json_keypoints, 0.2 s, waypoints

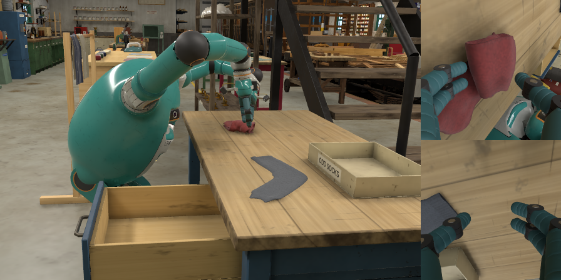R 448 -155 929, 16 4 -99, -11 99 3, 51, tips 0 -35 145, 12 33 146, -12 33 146. L 428 167 869, -13 -70 -70, -13 -69 72, 60, tips 0 40 146, 12 -38 147, -12 -38 147. Base. Camera 484 -1645 1240, -11 96 -25, 99 12 2
{"right": {"points": [428.6, -160.6, 1047.3, 451.8, -190.4, 928.1, 444.3, -120.3, 930.0], "thumb": [0.0, -34.5, 145.5], "index": [11.5, 32.9, 146.4], "middle": [-11.5, 33.3, 146.3]}, "left": {"points": [443.7, 251.4, 953.2, 422.6, 139.5, 898.1, 432.9, 194.6, 840.7], "thumb": [0.0, 39.6, 145.6], "index": [11.5, -37.7, 146.5], "middle": [-11.5, -37.8, 146.5]}, "base": [0.0, 0.0, 0.000]}

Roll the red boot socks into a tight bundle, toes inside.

{"right": {"points": [428.5, -159.1, 1047.4, 451.1, -189.6, 928.2, 444.2, -119.3, 929.9], "thumb": [0.0, -34.2, 145.4], "index": [11.5, 32.5, 146.5], "middle": [-11.5, 33.8, 147.2]}, "left": {"points": [442.0, 236.5, 953.0, 419.8, 125.0, 897.4, 431.2, 180.2, 840.2], "thumb": [0.0, 39.4, 145.6], "index": [11.5, -38.1, 146.5], "middle": [-11.5, -38.1, 146.6]}, "base": [-0.9, -0.2, 0.000]}
